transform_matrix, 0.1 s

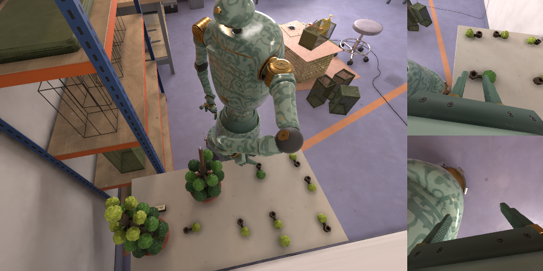R 27 -284 341, 0 1 -100, -1 -100 -1, 110. L 298 359 787, -56 48 -68, 66 75 -1, 35. Base. Camera 760 583 1715, -33 -45 -83, -76 65 -5
right matrix: 1.000 -0.010 -0.001 0.027 -0.010 -1.000 0.012 -0.284 -0.001 -0.012 -1.000 0.341; gripper: 0.110
left matrix: -0.504 0.658 -0.559 0.298 0.451 0.753 0.479 0.359 0.736 -0.011 -0.677 0.787; gripper: 0.035
base: 0.000 0.000 0.000

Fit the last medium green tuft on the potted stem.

right matrix: 1.000 -0.010 -0.001 0.027 -0.010 -1.000 0.013 -0.284 -0.001 -0.013 -1.000 0.341
left matrix: -0.527 0.618 -0.584 0.294 0.424 0.786 0.449 0.361 0.736 -0.011 -0.676 0.779
